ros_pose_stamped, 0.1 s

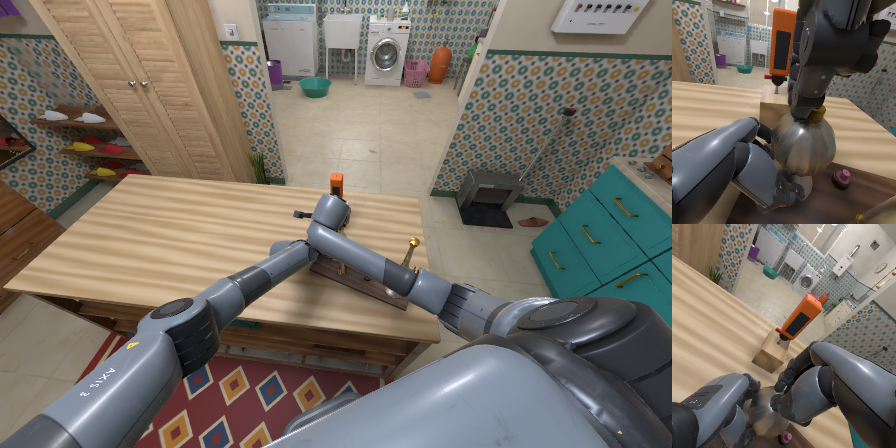R 584 -205 138, 0 1 -100, 80 -59 -1, 5, tips 21 36 123, 24 56 124, 6 59 124, -13 41 61. L 581 -199 29, -25 -64 -72, -95 29 7, 24, tips 22 -18 124, 26 -72 124, 6 -45 64, -14 -43 57. Base. Camera 118 -24 738, 61 -24 -75, -37 -93 0
right_pose: {position: {x: 0.5843, y: -0.2048, z: 0.1378}, orientation: {x: -0.893, y: -0.450, z: -0.004, w: 0.006}}
right_gripper: {position: 0.0052}
right_thumb: {thumb_x: 0.0209, thumb_y: 0.0356, thumb_z: 0.1228}
right_index: {index_x: 0.0243, index_y: 0.0558, index_z: 0.1238}
right_middle: {middle_x: 0.0056, middle_y: 0.0589, middle_z: 0.1245}
right_ring: {ring_x: -0.0133, ring_y: 0.0412, ring_z: 0.0605}
left_pose: {position: {x: 0.5813, y: -0.1994, z: 0.0288}, orientation: {x: 0.562, y: -0.739, z: 0.195, w: 0.316}}
left_gripper: {position: 0.0237}
left_thumb: {thumb_x: 0.0215, thumb_y: -0.0179, thumb_z: 0.1239}
left_index: {index_x: 0.0258, index_y: -0.0715, index_z: 0.1245}
left_middle: {middle_x: 0.0056, middle_y: -0.0447, middle_z: 0.0637}
left_ring: {ring_x: -0.0135, ring_y: -0.0425, ring_z: 0.0569}
base: {forward: 0.0000, left: 0.0000, turn_left: 0.000}

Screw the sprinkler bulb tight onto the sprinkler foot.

right_pose: {position: {x: 0.5853, y: -0.2093, z: 0.1321}, orientation: {x: -0.919, y: -0.395, z: 0.002, w: 0.006}}
right_gripper: {position: 0.0034}
right_thumb: {thumb_x: 0.0174, thumb_y: 0.0366, thumb_z: 0.1224}
right_index: {index_x: 0.0243, index_y: 0.0562, index_z: 0.1238}
right_middle: {middle_x: 0.0056, middle_y: 0.0571, middle_z: 0.1247}
right_ring: {ring_x: -0.0133, ring_y: 0.0409, ring_z: 0.0617}
left_pose: {position: {x: 0.5801, y: -0.1952, z: 0.0158}, orientation: {x: 0.567, y: -0.740, z: 0.182, w: 0.312}}
left_gripper: {position: 0.0091}
left_thumb: {thumb_x: 0.0176, thumb_y: -0.0268, thumb_z: 0.1229}
left_index: {index_x: 0.0258, index_y: -0.0672, index_z: 0.1243}
left_middle: {middle_x: 0.0056, middle_y: -0.0437, middle_z: 0.0667}
left_ring: {ring_x: -0.0135, ring_y: -0.0415, ring_z: 0.0599}
